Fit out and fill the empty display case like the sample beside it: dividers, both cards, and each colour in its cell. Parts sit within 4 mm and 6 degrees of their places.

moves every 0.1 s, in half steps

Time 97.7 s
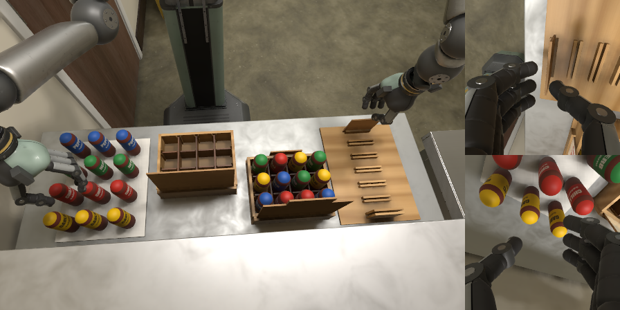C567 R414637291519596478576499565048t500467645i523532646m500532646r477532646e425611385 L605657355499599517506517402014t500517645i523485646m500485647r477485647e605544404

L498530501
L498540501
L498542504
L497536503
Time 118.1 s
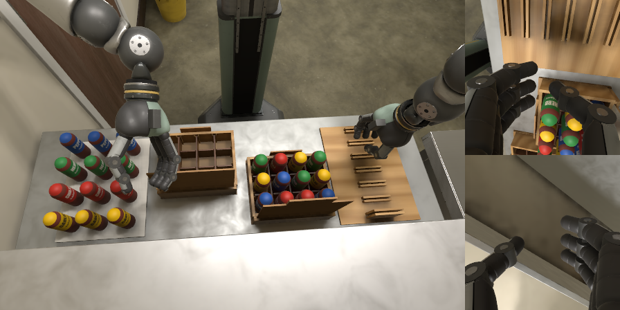C567 R463617289499550413575557532043t500469645i523529646m500529646r477529646e391550379 L590648326499599516506516401015t500517645i523485646m500485646r477485646e633540363

R498502507503500497500t500497500i500503500m500503500r500503500
R495508512507500496500
R487516525513502494500
R477524538516502491500
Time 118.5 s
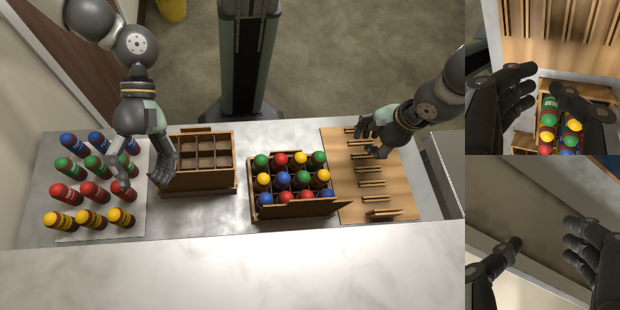C567 R461620293500556417578552535047t500467645i523532646m500532646r477532646e390550381 L590648326499599516506516401015t500517645i523485646m500485646r477485646e634540363

R468528552521500490500
R460532561526498490500
R456536565531498489500
R454538566531498489500
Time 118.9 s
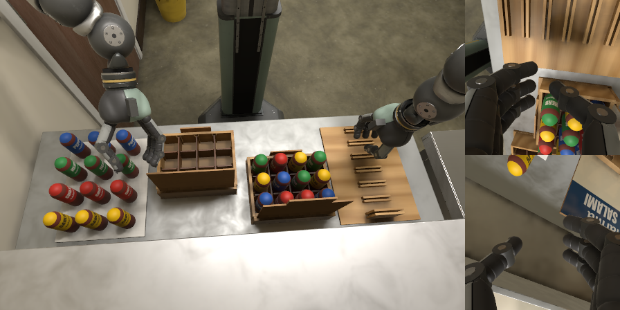C567 R453628306506571430581538545048t500466645i523532646m500532646r477532646e385548391 L590648326499599516506516401015t500517645i523485646m500485646r477485646e634540363

R451540566532496491500
R453540565533496492500
R453540565533494492500
R454540563533494492500
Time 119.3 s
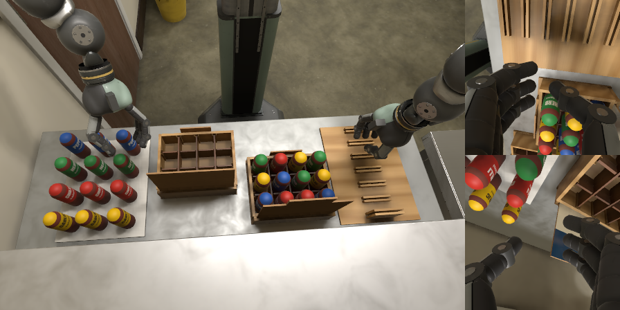C567 R442638320513585449581521555048t500466645i523532646m500532646r477532646e381547403 L590648326499599516506516401015t500517645i523485646m500485646r477485646e633540362

R452540563534492494500
R455538561533490495500
R461534553529492496500
R469530543524494497500
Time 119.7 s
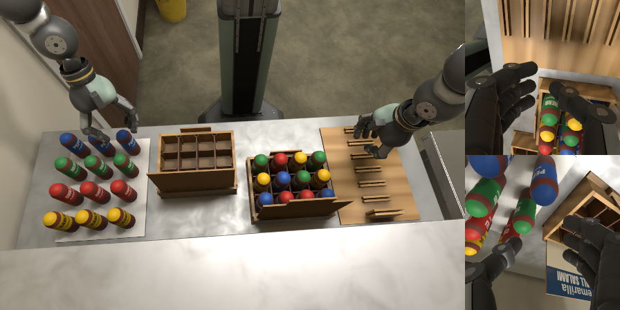C567 R432646332519594470577504563048t500466645i523532646m500532646r477532646e379546409 L590648326499599516506516401015t500517645i523485646m500485646r477485646e633540362

R479524531518494500500
R487518522511496501500
R496508511506498500500
hold
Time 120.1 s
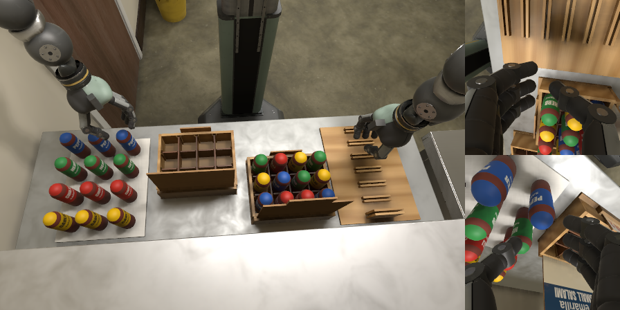C567 R430650336520596478576499565048t500466645i523532646m500532646r477532646e380546408 L590648326499599516506516401015t500517645i523485646m500485646r477485646e633540362

R501498502
hold
R501500502
R501516504
R500534506
R500544506
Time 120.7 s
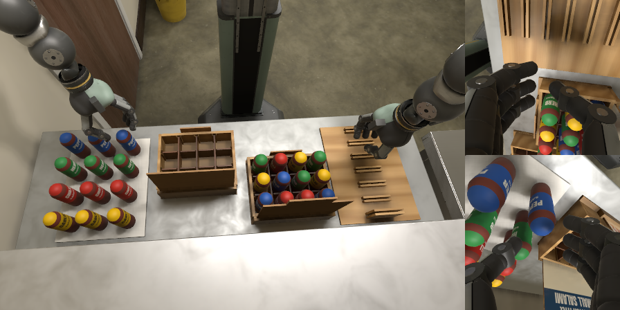C567 R430654336519596478576499565048t500466645i523532646m500532646r477532646e380547406 L590648326499599516506516401015t500517645i523485646m500485646r477485646e633540362

R500542503
R501536502
R501528502e504504478
R501514504e502498487
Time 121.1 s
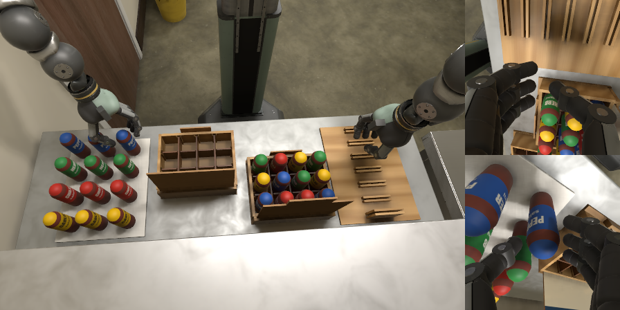C567 R429661336520596479576499565048t500466645i523532646m500532646r477532646e381549403 L590648326499599516506516401015t500517645i523485646m500485646r477485646e633540362

hold
hold
hold
hold
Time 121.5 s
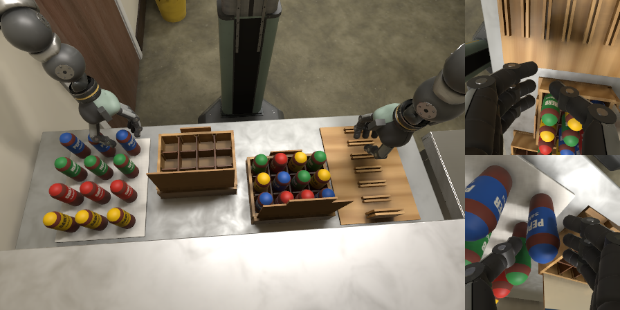C567 R429663336520596478576499565048t500466645i523532646m500532646r477532646e381549403 L590648326499599516506516401015t500517645i523485646m500485646r477485646e633540362

hold
R503498500
R506498500
hold
hold
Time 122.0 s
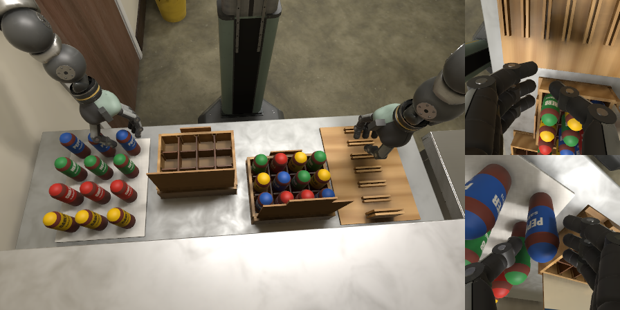C567 R430663336519596478576499565048t500466645i523532646m500532646r477532646e381549402 L590648326499599516506516401015t500517645i523485646m500485646r477485646e633540362

hold
Rt500504500i500497500m500497500r500497500
Rt500505500i500495500m500495500r500495500
R501500502t500505500
Rt500506500i500495500m500495500r500495500
Rt500505500i500495500m500495500r500495500
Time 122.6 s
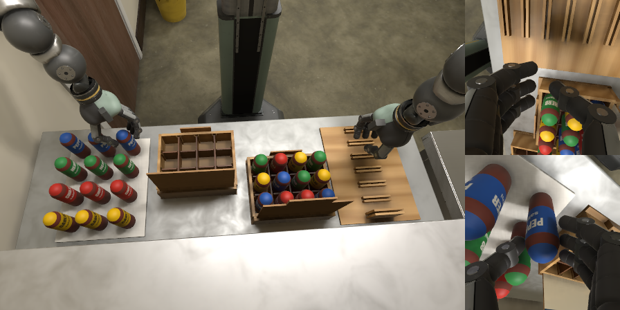C567 R430663336519596478576499565038t500472645i523526646m500527646r477526646e381549402 L590648326499599516506516401015t500517645i523485646m500485646r477485646e633540362

Rt500501499i500501500m500501500r500501500
Rt500506498i500499499m500497499r500499499
Rt500512496i500496499m500494498r500496499
Rt500516495i500493498m500491498r500493498
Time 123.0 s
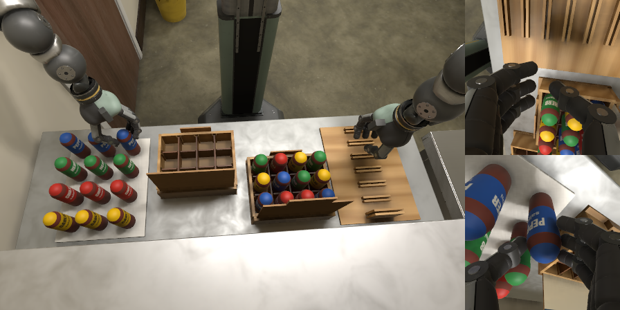C567 R430663336519596478576499565035t500475644i523524646m500528646r477524646e381549402 L590648326499599516506516401015t500517645i523485646m500485646r477485646e633540362

Rt500513496m500490498
Rt500512496i500495499m500486497r500495499
R501496502t500511497m500483496
R506486500
